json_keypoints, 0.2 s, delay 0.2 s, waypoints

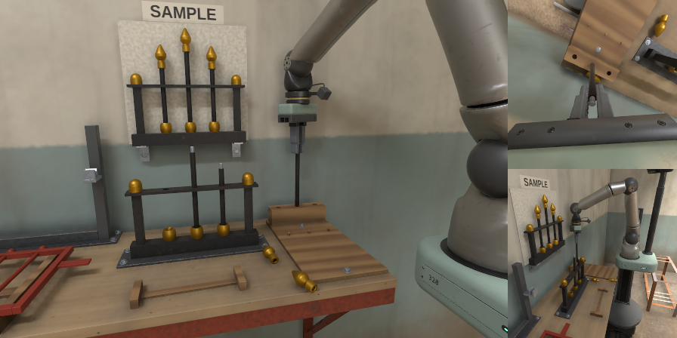R 264 -383 210, 0 0 -100, 86 52 0, 11. Base. Camera 550 364 312, -21 -96 -19, -98 21 -1
{"arm": {"points": [264.8, -383.1, 330.1, 251.0, -391.2, 210.2, 277.6, -375.2, 210.1]}, "base": [0.0, 0.0, 0.000]}

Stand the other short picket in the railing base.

{"arm": {"points": [289.8, -352.4, 396.8, 281.1, -357.9, 276.8, 298.1, -347.2, 276.7]}, "base": [0.6, 0.0, 0.000]}
